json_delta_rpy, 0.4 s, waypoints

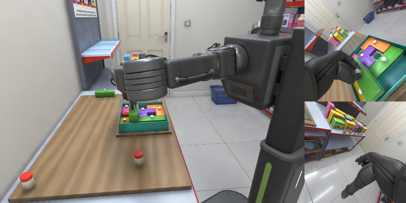R 418 -336 242, 0 0 -100, 100 0 0, 81, tips 13 -10 103, 18 89 104, 3 90 105, -11 90 102, -24 88 86. L 363 397 125, 0 -2 -100, -84 55 -1, 7, tips 12 -28 104, 20 -48 105, 5 -47 105, -8 -36 47, -18 -35 43. Base. Camera -367 704 490, 80 -45 -40, -49 -87 -2

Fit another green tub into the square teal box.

{"right": {"position": {"x": 0.0, "y": 0.1, "z": 0.0}, "thumb": {"thumb_x": -0.1, "thumb_y": 0.1, "thumb_z": 0.0}}, "left": {"position": {"x": -2.1, "y": 1.4, "z": -11.4}, "grip": 0.00, "thumb": {"thumb_x": 1.5, "thumb_y": -13.3, "thumb_z": -4.3}, "index": {"index_x": -1.6, "index_y": 8.1, "index_z": -3.0}, "middle": {"middle_x": -0.2, "middle_y": 5.2, "middle_z": -2.4}, "ring": {"ring_x": -0.1, "ring_y": -0.2, "ring_z": -0.3}, "little": {"little_x": 0.3, "little_y": 0.0, "little_z": 0.0}}, "base": {"forward": -0.1, "left": 0.0, "turn_left": 0.0}}
